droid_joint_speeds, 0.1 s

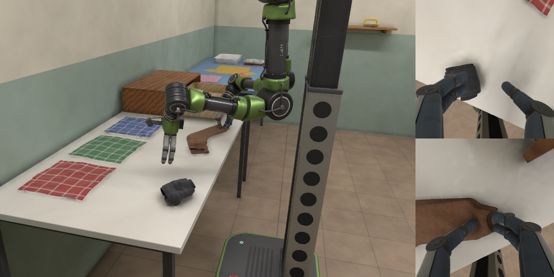R joints 49 -14 97 42 -95 74, 312 -356 19, 4 6 -100, -56 -83 -7, 27, tips 0 -23 146, 12 22 147, -12 21 146. L joints 33 -11 114 42 -101 85, 396 332 137, 13 5 -99, 36 -93 0, 59, tips 0 39 146, 12 -38 147, -12 -38 146. Torso joints 751. Base. Camera 30 1386 642, 19 -91 -37, -98 -22 3

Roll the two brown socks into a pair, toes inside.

[0.00, 0.00, 0.00, 0.00, 0.00, 0.00, 0.79, 0.000, 0.019, 0.000, 0.000, -0.025, -0.001, 0.000, -0.022, 0.000, 0.00, 0.00, 0.00, 0.00, 0.00, 0.00, 0.53, 0.000, 0.000, 0.000, 0.000, 0.000, 0.000, 0.000, 0.000, 0.000, 0.000, 0.000, 0.000, 0.00]
